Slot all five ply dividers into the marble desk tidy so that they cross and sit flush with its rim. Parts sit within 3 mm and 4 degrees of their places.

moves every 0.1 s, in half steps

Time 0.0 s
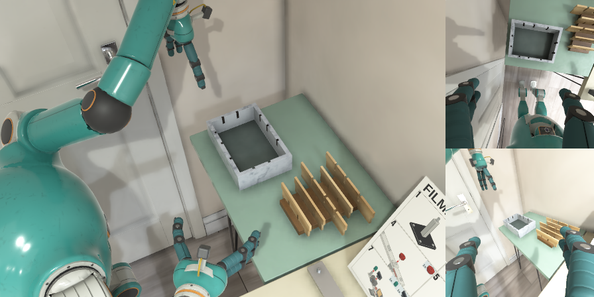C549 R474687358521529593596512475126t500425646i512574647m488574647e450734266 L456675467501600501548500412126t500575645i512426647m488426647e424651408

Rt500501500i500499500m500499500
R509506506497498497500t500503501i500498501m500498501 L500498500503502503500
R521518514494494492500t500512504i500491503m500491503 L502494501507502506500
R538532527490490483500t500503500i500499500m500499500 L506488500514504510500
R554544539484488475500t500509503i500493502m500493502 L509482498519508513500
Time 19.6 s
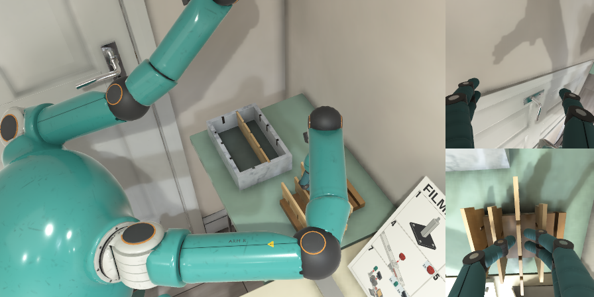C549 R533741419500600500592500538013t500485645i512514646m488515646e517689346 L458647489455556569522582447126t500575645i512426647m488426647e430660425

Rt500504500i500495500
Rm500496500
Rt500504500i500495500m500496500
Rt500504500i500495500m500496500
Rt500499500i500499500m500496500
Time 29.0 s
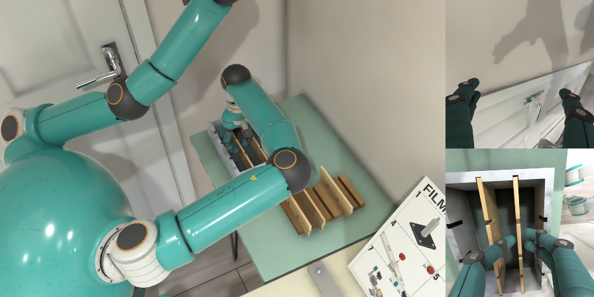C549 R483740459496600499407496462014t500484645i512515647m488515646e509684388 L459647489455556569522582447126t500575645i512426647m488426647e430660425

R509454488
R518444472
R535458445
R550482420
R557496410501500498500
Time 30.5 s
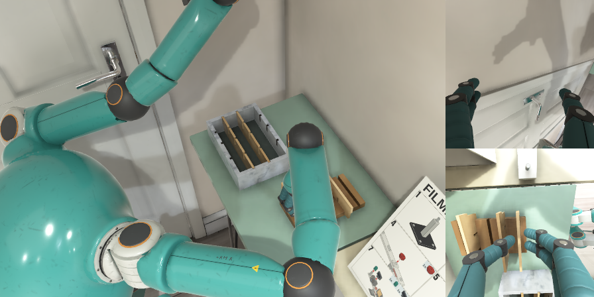C549 R520733399500600500408500462014t500484645i512515647m488515646e511678326 L458647489455556569522582447126t500575645i512426647m488426647e430660425

R514524479
R504516493
hold
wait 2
R500502500
R499506502
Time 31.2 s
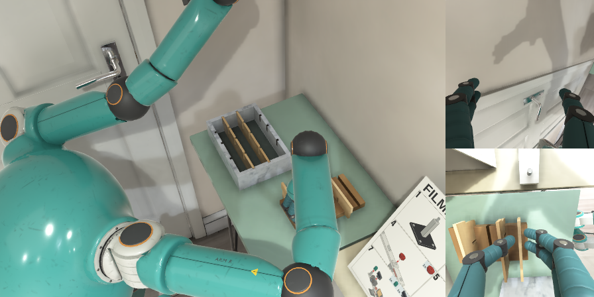C549 R521736397500600500408500462014t500484645i512515647m488515646e510678324 L458647489455556569522582447126t500575645i512426647m488426647e430660425

R498512501
R498518501
R498520501
R500518500
R500514500
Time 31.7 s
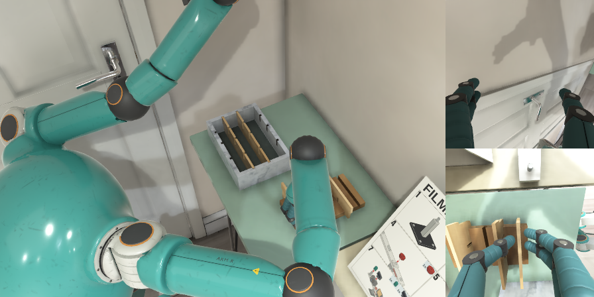C549 R520740398500600500408500462014t500484645i512515647m488515646e510679324 L458647489455556569522582447126t500575645i512426647m488426647e430660425

R500510500
hold
hold
Rt500504500i500495500m500497500
Rm500496500
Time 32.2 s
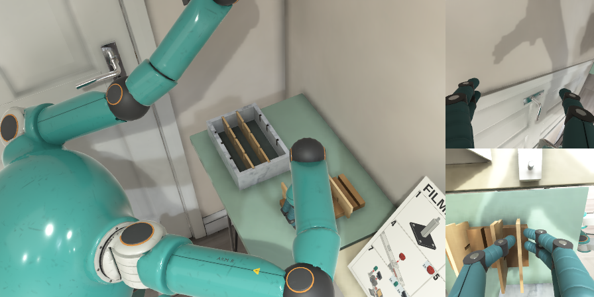C549 R520742398500600500408500462011t500486645i512513647m488514646e510680324 L458647489455556569522582447126t500575645i512426647m488426647e430660425

Rt500504500i500495500m500496500
Rt500504500i500494499m500496500
Rt500504500i500494500m500496500
Rt500499500i500499500m500496500
Rm500495500
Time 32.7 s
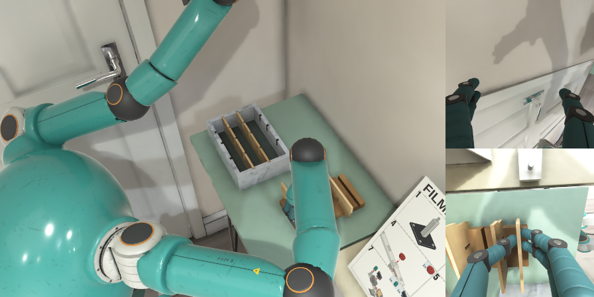C549 R520742398500600500408500462004t500487646i512509647m488509647e510679324 L458647489455556569522582447126t500575645i512426647m488426647e430660425

Rt500506498i500495498m500498499
Rt500515493i500489495m500493496
Rt500522489i500484492m500488493
Rt500521489i500483492m500486493
hold
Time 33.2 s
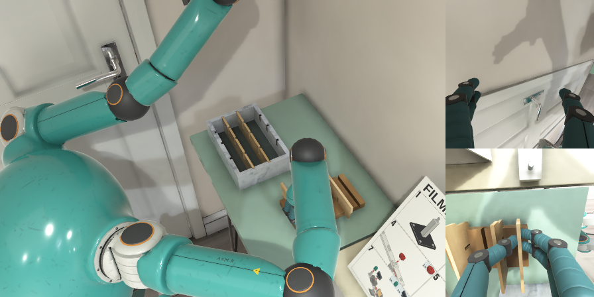C549 R520742398500600500408500462000t500490645i512508646m488508646e510679324 L458647489455556569522582447126t500575645i512426647m488426647e430660425

hold
R500486500i500483492m500486493
R500468500
R502442501
R498424506500498500500e497476510
R490424528500488500500e506480531
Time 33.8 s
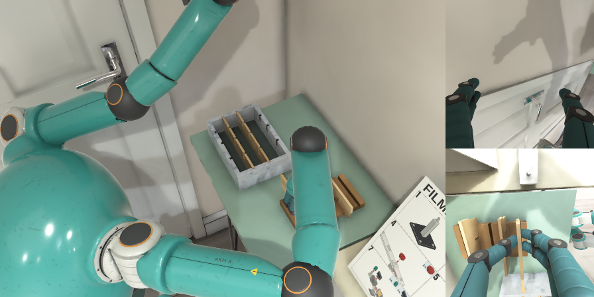C549 R520731398500600500408500461000t500490645i512507646m488508646e510677324 L459647489455556569522582447126t500575645i512426647m488426647e430660425

R481434555500476500500
R473464580498464501500
R468488597499456502500
R466500603499448502500
R464500604500442500500
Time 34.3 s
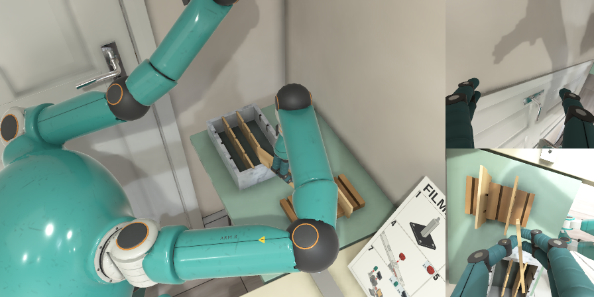C549 R514722420499600499427498432000t500490645i512507646m488508646e515677347 L459647489455556569522582447126t500575645i512426647m488426647e430660425

R464500604499438502500e500502608
R464502604501436502500
R464500604501434502500
R464500604500432500500
R464500604500436500500
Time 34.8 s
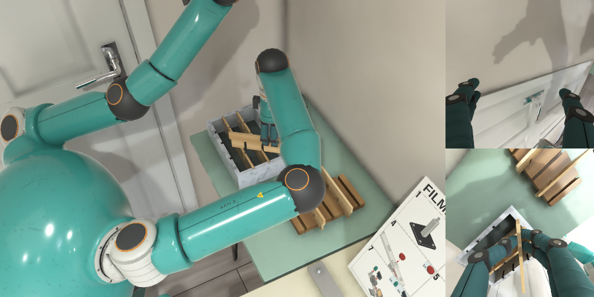C549 R504722448498600497478497402000t500490645i512507646m488508646e513678377 L459647489455556569522582447126t500575645i512426647m488426647e430660425

R464502602500438500500
R466502603500442500500
R466500603500448500500
R468504595500458500500
R472508582500466500500
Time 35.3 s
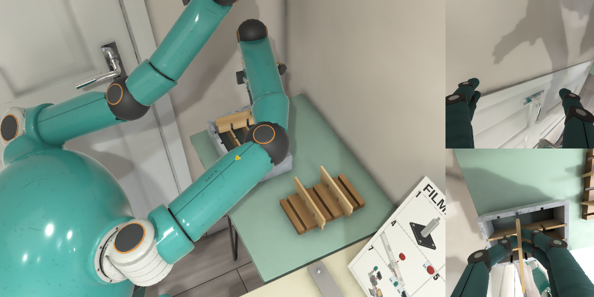C549 R495722475499600495528495404000t500490645i512507646m488508646e498679405 L458647489455556569522582447126t500575645i512426647m488426647e430660425

R481512555502478499500
R489514532502490499500
R499510512
R501504504
hold
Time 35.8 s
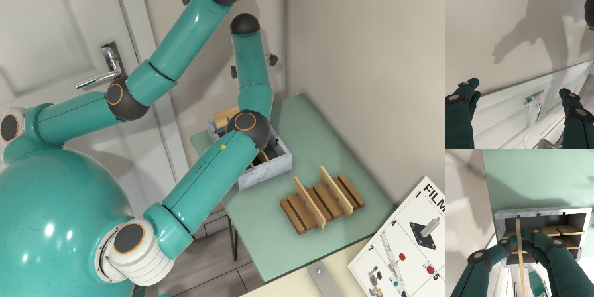C549 R493725483500600495538495408000t500490645i512507646m488508646e491680413 L459647489455556569522582447126t500575645i512426647m488426647e430660425

hold
R499500496501500496500
R498500493503502495500
R497502495
R498504499501502498500
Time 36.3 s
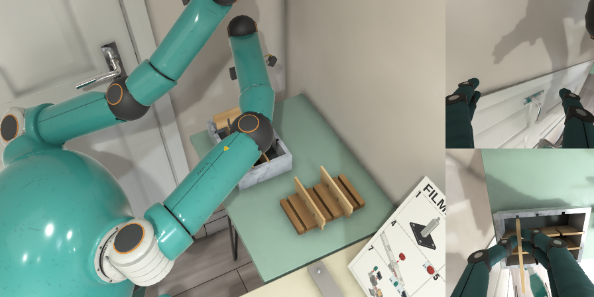C549 R492725483502600497537496407000t500490645i512507646m488508646e492680411 L459647489455556569522582447126t500575645i512426647m488426647e430660425

R498508501
R498512499501500498500
R499518498
R501522498
R500524500
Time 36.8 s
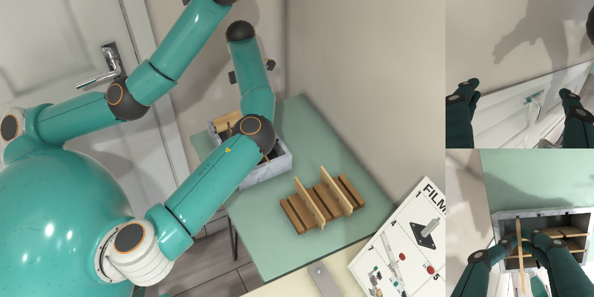C549 R492729482504600497536496407000t500490645i512507646m488508646e493682411 L459647489455556569522582447126t500575645i512426647m488426647e430660425

R500524500
R500520500501500498500
R502516501t500519490i500482491m500485493
R500514500499500502500
R500512500499500504500
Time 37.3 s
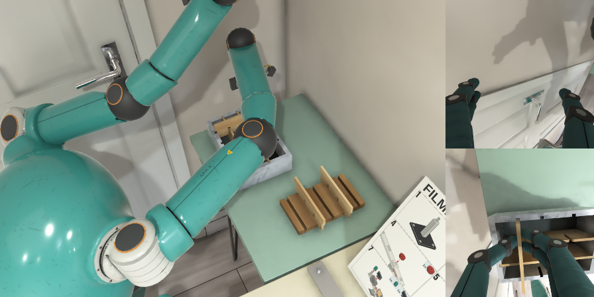C549 R492734483504600496536495407000t500490645i512507646m488508646e494684411 L458647489455556569522582447126t500575645i512426647m488426647e430660425

R500512500499500504500
R501510502499500504500
R501510502
R500508500
hold
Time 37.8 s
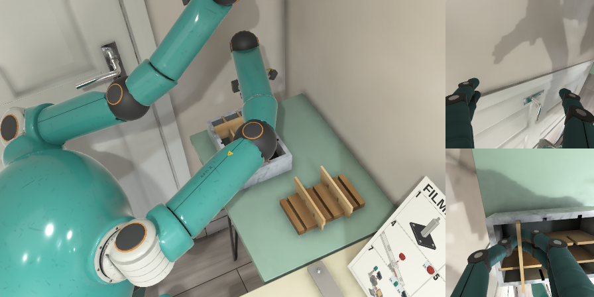C549 R492737483501600496536496407000t500490645i512507646m488508646e494686411 L459647489455556569522582447126t500575645i512426647m488426647e430660425

R500502500
hold
hold
R500508500
R500516500
R500520500
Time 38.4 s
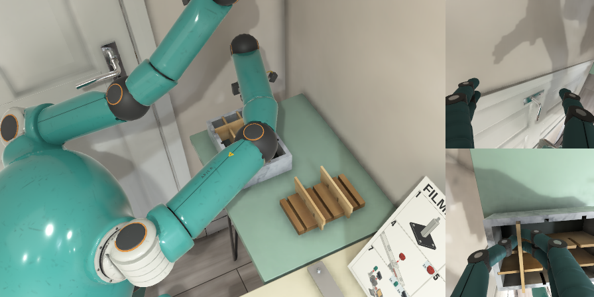C549 R492739483501600496536496407000t500490645i512507646m488508646e494687411 L458647489455556569522582447126t500575645i512426647m488426647e430660425

R500518500499500502500
R500512500
R500508500t500514494i500487494m500489495
Rt500505498i500495498m500496498
Rt500499500i500501500m500501500
Rt500498500i500502500m500502500
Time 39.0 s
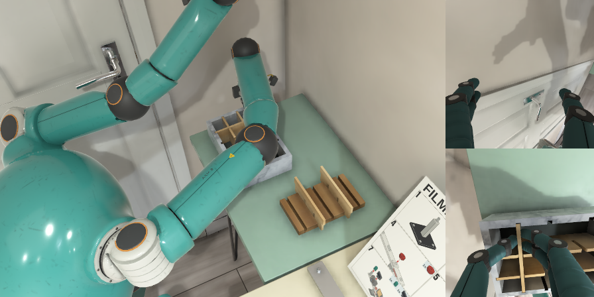C549 R492742483501600496536496407002t500489645i512508647m488509646e494689411 L458647489455556569522582447126t500575645i512426647m488426647e430660425

Rt500497500i500503500m500503500
Rt500497500i500504500m500504500
Rm500503500
Ri500504500m500503500
Rt500499500
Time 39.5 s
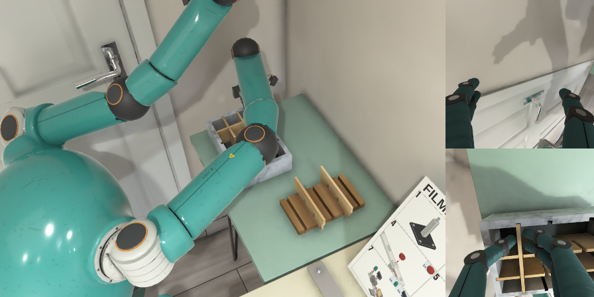C549 R492742483501600496536496407011t500485645i512513647m488513646e494689411 L458647489455556569522582447126t500575645i512426647m488426647e430660425

Rt500499500
Rt500499500
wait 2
R500488500
R501472498500498500500
R505452489500488500500
